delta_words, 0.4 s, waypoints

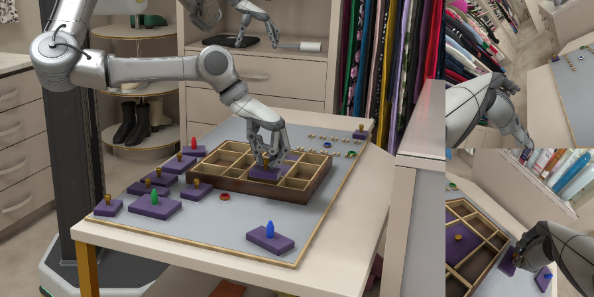R 90 446 1114, 0 100 0, 96 0 -28, 10, tips 17 41 135, 26 64 134, 6 70 135, -11 43 71. L 109 321 1821, 0 100 0, -100 0 0, 104, tips 9 10 133, 25 -112 135, 6 -113 135, -11 -113 131. Base. Camera 563, 0 35 94, 100 0 0

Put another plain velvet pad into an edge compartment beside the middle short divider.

R right 3 up 6 away 83 ccw 28 tipleft 3 close 10t503513496i499491497r500500500 L right 0 B500500500
